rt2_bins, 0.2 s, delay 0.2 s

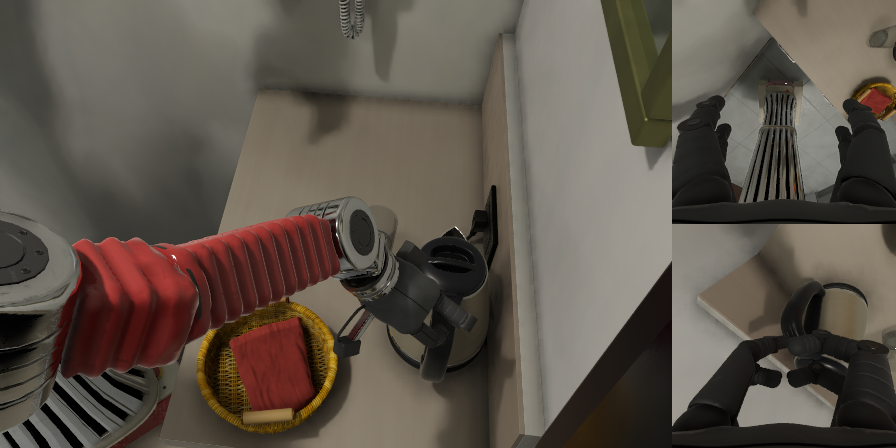R 496 -617 204, 46 -30 -84, -8 92 -37, 0, tips 0 1 147, 18 11 108, -18 11 108, -18 -11 108. L 471 -32 423, 0 0 -100, 0 -100 0, 126, tips 18 74 147, 18 -74 147, -18 -74 147, -18 74 147. Camera 181 -841 900, 36 49 -80, 80 -60 0

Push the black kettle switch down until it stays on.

0 120 134 156 128 128 128 255 128 128 128 128 128 128 128 128 128 128 128 128 128 128 128 128 128 128 0 128 128 128 128 128 128 128 128 128 128 128 128
